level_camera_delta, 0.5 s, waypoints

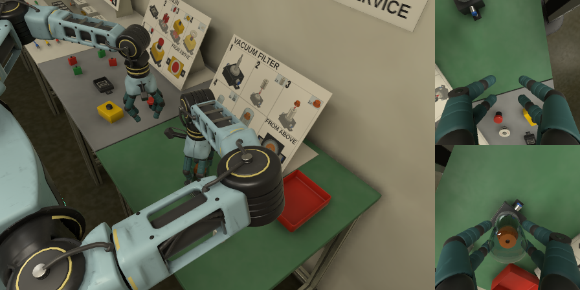R -32 665 574, 0 100 0, 27 0 96, 47, tips 19 -32 130, 19 31 131, -19 31 131, -19 -31 131. L -197 599 734, 0 100 0, -95 0 -30, 36, tips 19 26 131, 19 -26 131, -19 -26 131, -19 26 131. Base. Camera 762, 2 71 71, 100 -2 0

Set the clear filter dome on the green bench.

R500500499501650500505t500498501i500504500m500503500r500497500 L501500500500500500499t500500500i500500500m500500500r500500500 B500500500
